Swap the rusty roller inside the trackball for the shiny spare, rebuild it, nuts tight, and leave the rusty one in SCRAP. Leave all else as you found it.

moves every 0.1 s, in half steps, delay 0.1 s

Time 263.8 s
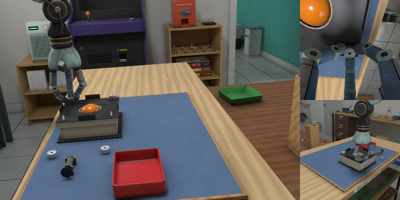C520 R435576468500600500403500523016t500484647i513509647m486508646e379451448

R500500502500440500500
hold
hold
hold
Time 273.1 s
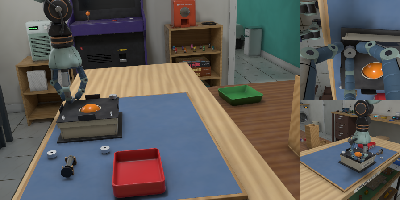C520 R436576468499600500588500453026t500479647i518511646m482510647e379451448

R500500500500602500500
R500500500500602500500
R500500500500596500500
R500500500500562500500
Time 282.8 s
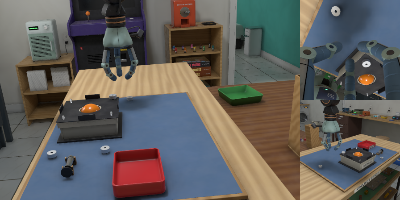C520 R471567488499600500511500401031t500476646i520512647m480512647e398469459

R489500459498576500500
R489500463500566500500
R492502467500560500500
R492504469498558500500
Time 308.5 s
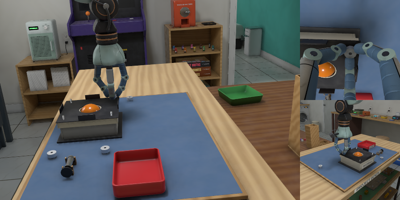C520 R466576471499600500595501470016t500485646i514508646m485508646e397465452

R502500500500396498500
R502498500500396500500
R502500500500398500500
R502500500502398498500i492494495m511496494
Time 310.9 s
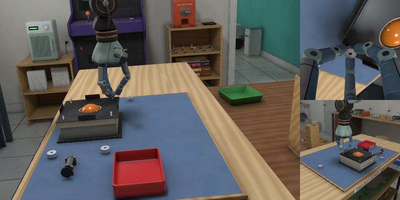C520 R466574471499600500400499494016t500485646i514508646m486508646e396465451

R503466510500544500500
R509466521500566500500
R516476532500580500500
R519488540500588502500
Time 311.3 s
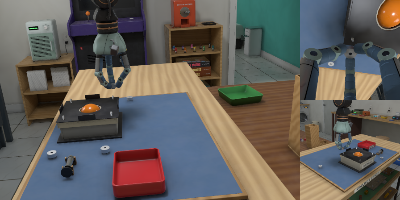C520 R468568474500600500405500532016t500485646i514508646m486509646e395463452

R519494542500588502500
R518500544500592500500
R520504546500598500500
R520514546500602502500
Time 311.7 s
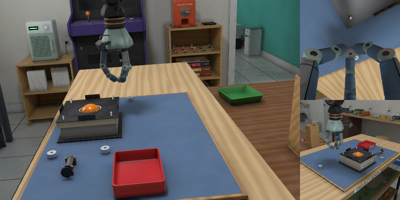C520 R472567484499600500447500585016t500485646i514508646m486509646e398467456

R519524542500604500500
R516536534500604500500
R511544525500604500500i490496495m510493495
R506550513500604500500
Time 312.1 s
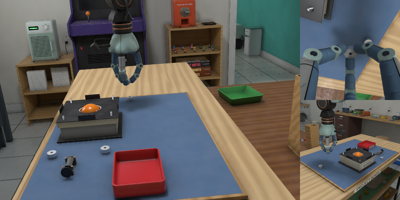C520 R476573492499600500523500597016t500485646i514508646m486508646e403474461

R503552506500604500500
R500554500500602502500
R500552500500592500500
R500542500500556500500
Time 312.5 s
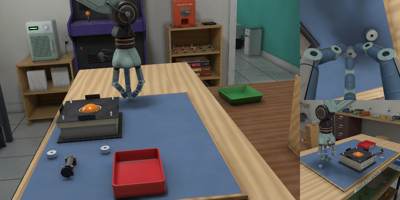C520 R477585493499600500584501554016t500485646i514508645m485508646e406480463

R500532500
R500516498
hold
R500500500
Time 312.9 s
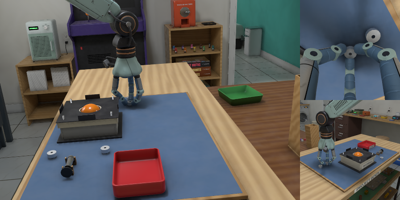C520 R477591493499600500592501540016t500485646i514508645m485508646e408483464

hold
Rt500506497i493497497m508495496
Rt500502499i498499499m503498499
Rt500499500i501501500m499501500
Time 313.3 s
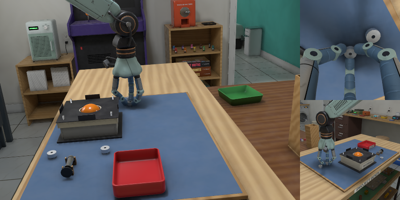C520 R477591493499600501592501540016t500485646i514508646m485508646e408484464

Rt500497500i503501500m497502500
Rt500495500i504502500m496502500
Rt500494500i505503500m495503500
Ri503502500m497502500
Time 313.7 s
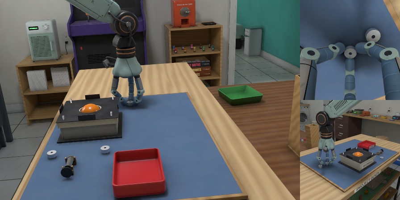C520 R477591493499600501592501540024t500480646i517510646m482510646e408483464

Ri502501501
hold
hold
R500478500t500502499i498499499m502499499
R500456500496494501500t500505498i494496497m507496497
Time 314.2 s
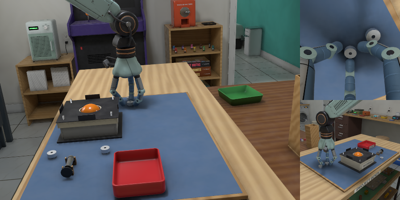C520 R476590493499600500592501540030t500477646i520512647m480512646e408483464

R498436502486472500500t500501500i498499500m501499500
R496426502476452501500t500502500i496497499m504498499
R488424498470442504500t500505498i493496497m507496497
R478430489469440506500t500499500i500500501m500500501
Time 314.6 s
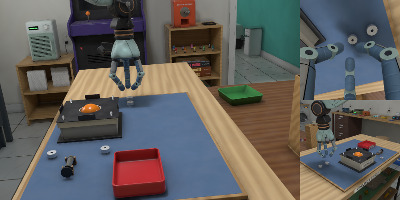C520 R476576493500599488579507561021t500480645i516509645m484509645e405479466

R461446477469442510500t500502500i498499500m502499500
R448468470470446514500t500497503i505503503m495503503
R448486470473454513500t500498502
R452496472477460513500t500498501
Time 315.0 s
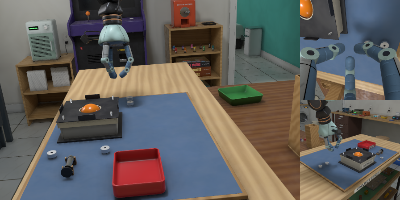C520 R467566487502594467545529584021t500481646i515509646m484509646e398472468

R461500477481468512500
R467502482483476512500
R472504483485480512500
R472504483487480510500
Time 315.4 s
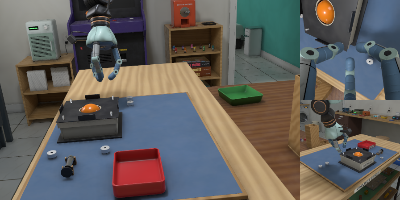C520 R459565482503589455522544587025t500480647i518510647m482510647e394468468

R474504483487480510500
R474506485487480512500
R476512487487480512500
R478516489487482512500
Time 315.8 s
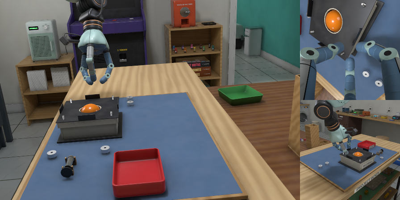C520 R453566478504585447505553585025t500480647i518510647m482510647e392466469

R485522492489486509500
R494524497495492507500
R500516498498496502500
R500506498
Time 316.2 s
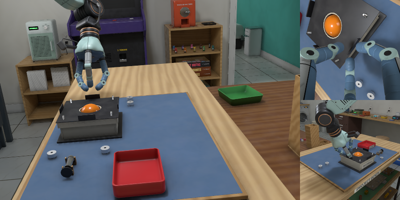C520 R450571477504582442494558581025t500480647i518510647m482510647e392468471

hold
hold
R502510502
R502520502500500498500
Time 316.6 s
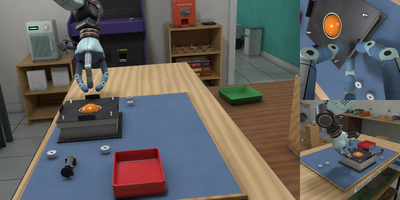C520 R450571477504582442494558581025t500480647i518510647m482510647e392468471

R502524500
R502522498
R499520496
R499518496
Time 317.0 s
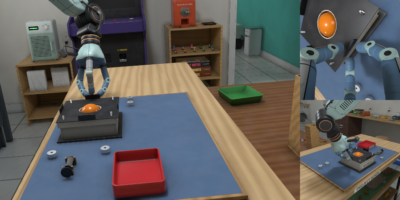C520 R451576476505581442494558581025t500480647i518510647m482510647e394470472

R502510498
hold
R500500500
hold
Rt500505500i495497500m504497500
hold
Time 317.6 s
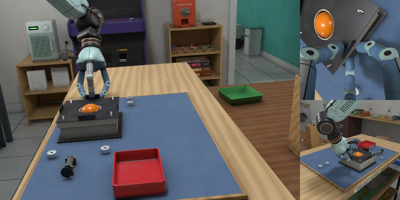C520 R451578476505581442494558581025t500480647i518510647m482510647e395471472

Rt500505500i495497500m505497500
Rt500500499i495497500m505498500
Ri495497500m505498500
Ri494497500m505497500
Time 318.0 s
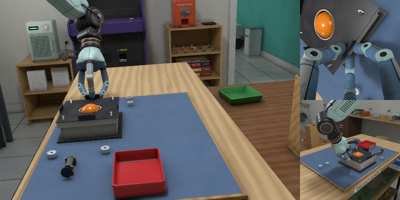C520 R451578476505581442494558581014t500483647i512507647m487507647e395471472

Ri494497499m505497499
Rt500499500i494497499m505497499
Rm505497499
Rt500505498i493496495m507496496
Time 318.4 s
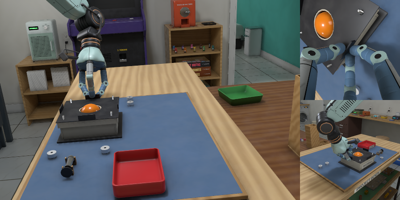C520 R451578476505581442494558581007t500482646i506504647m492504647e395471472

Rt500518491i478487483m521488484
Rt500527484i468481469m532482470
Rt500529482i465480465m534481466
R500498498496500499500
R500494498492500499500t500527482
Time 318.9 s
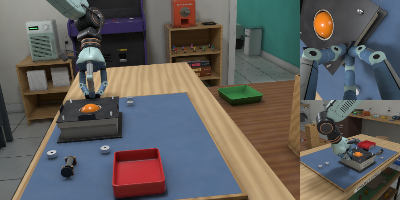C520 R451578476505582442494558581001t500486645i504502646m495503645e395471472

R500486500
R500476500
R498472500
R498472500
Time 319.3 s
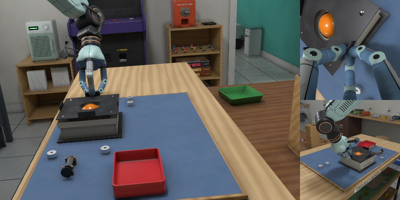C520 R451576476505580440494560580001t500486645i504503646m495503645e394471472

R500482500
R500492500
R500498500496500499500
hold
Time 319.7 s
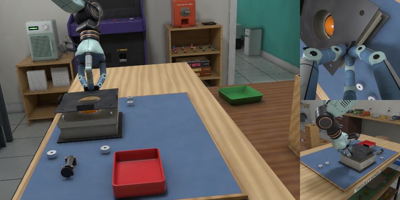C520 R451572476505580440494560580001t500486645i504502646m495503645e393469471

hold
R498494512
R497492525
R498494531
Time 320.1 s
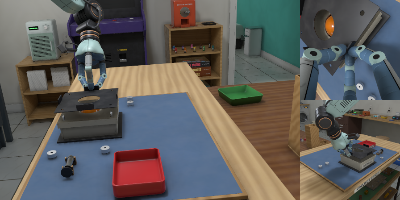C520 R451572476505580440494561579001t500486645i504502646m495503645e393469472

R498496533498500500500
R498498531
R498498533
R495498541
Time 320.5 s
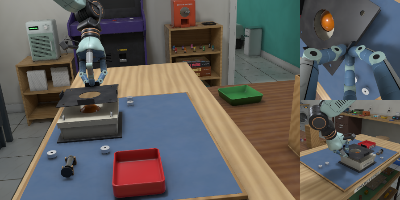C520 R450571483505579440494561579001t500486645i504502646m495502645e393471475

R494498551498500502500
R494498567
R494498579
R491500588500500500500
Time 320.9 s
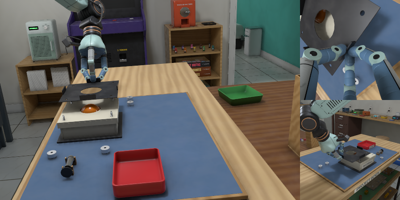C520 R449571495504580440494561579001t500486645i504502646m495502645e393475481

R491502588
R492512582
R493528573
R496552551
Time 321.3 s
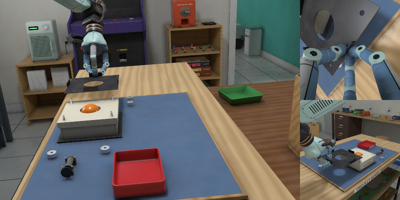C520 R448572513504580440494560580001t500486645i504502646m495502645e393485492

R499568524500500502500
R499566508
R500556502
R500542500
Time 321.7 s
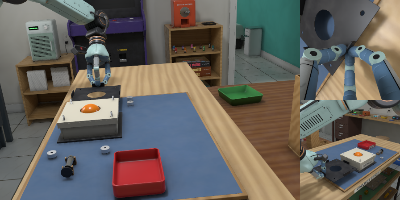C520 R447585521503580441493560580001t500486645i504502646m495502645e395497498

R500528498
R500514498
hold
hold
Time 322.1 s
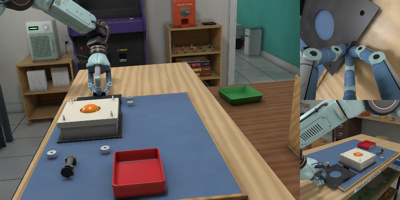C520 R447592521503581441493559580001t500486645i504502646m495502645e396501499

hold
Rt500524484i470482470m530483471
Rt500513493i485491487m515492487
Rt500499500i506503499m496503499
Rt500494501i514508501m488508501
R498500500500500500500t500493501
